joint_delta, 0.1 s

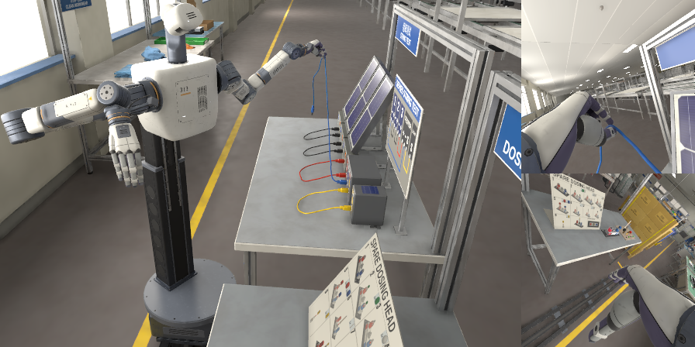R joints 107 104 -83 139 73 -89 57, 364 -422 325, 0 0 -100, 91 -42 0, 96, tips 15 -12 123, 21 106 124, 4 106 125, -13 107 122, -28 104 102. L joints -44 47 100 82 25 -42 39, 65 953 404, 33 71 -62, 20 -70 -68, 0, tips 15 -38 125, 16 -56 125, 6 -43 74, -10 -40 66, -21 -39 59. Torso joints 780. Base. Camera 1333 -987 863, -59 67 -45, 75 66 0

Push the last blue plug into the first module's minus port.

L499500501499501500499501t499497500i500499500m500500500r500500500l500500499 B500500500
